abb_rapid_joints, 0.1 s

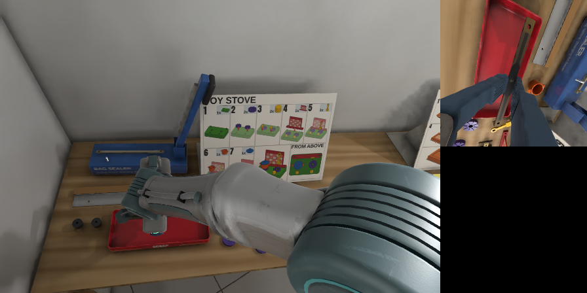R joints -12 15 122 -22 32 154, 514 51 77, 25 -16 -96, 79 -53 29, 12. Torso joints 56. Base. Camera 219 172 752, 43 -46 -78, -65 -76 9
MoveAbsJ [-12.1,15.3,121.7,-22.5,32.4,153.9], vmax, fine, tool0;
g_MoveTo 12.2;
Set_torso [56.3];
Set_base [0.0,0.0,0.0];

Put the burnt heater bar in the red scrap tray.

MoveAbsJ [-12.1,15.7,122.1,-22.9,31.8,154.5], vmax, fine, tool0;
g_MoveTo 8.7;
Set_base [0.0,0.1,0.0];
